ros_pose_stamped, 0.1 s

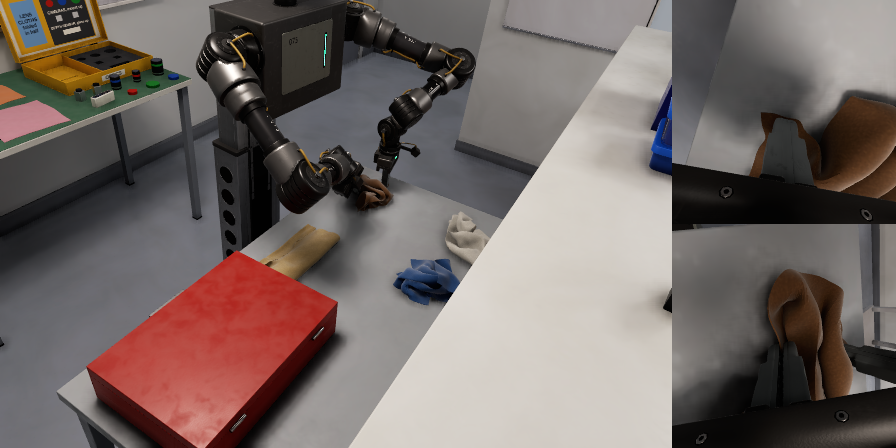R 278 98 17, -3 64 -76, -4 76 64, 2. L 325 199 14, 1 0 -100, 29 -96 0, 0. Base. Camera 1027 -1113 941, -45 66 -60, 80 60 7
right_pose: {position: {x: 0.2779, y: 0.0976, z: 0.0166}, orientation: {x: 0.024, y: -0.939, z: -0.343, w: 0.010}}
right_gripper: {position: 0.0021}
left_pose: {position: {x: 0.3248, y: 0.1995, z: 0.0137}, orientation: {x: 0.989, y: 0.145, z: 0.003, w: 0.001}}
left_gripper: {position: 0.0000}
base: {forward: 0.0000, left: 0.0000, turn_left: 0.000}

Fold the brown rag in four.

right_pose: {position: {x: 0.2782, y: 0.0981, z: 0.0154}, orientation: {x: 0.024, y: -0.939, z: -0.343, w: 0.011}}
left_pose: {position: {x: 0.3250, y: 0.1994, z: 0.0151}, orientation: {x: 0.989, y: 0.147, z: 0.001, w: 0.001}}
